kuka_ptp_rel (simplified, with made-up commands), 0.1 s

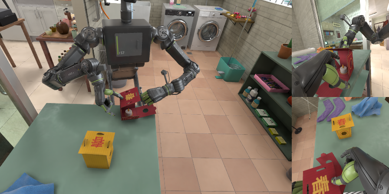R joints 41 45 -35 128 51 -89 115, 455 -128 100, 13 73 -67, 72 -53 -45, 52, tips 16 1 124, 15 92 125, 6 43 74, -10 40 66, -21 39 60. L joints 35 42 -48 109 109 -38 -25, 402 2 66, -19 -71 -68, -53 65 -54, 62, tips 15 5 124, 15 -100 125, 6 -44 74, -10 -40 66, -21 -39 60. Torso joints 333. Base. Camera 1010 -164 619, -73 24 -64, 26 96 6

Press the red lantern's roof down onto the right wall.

R: GRIP(49.8)
L: PTP_REL {A1 -0.13, A2 -1.17, A3 0.01, A4 -0.87, A5 0.02, A6 0.31, A7 -0.89}
L: GRIP(61.7)
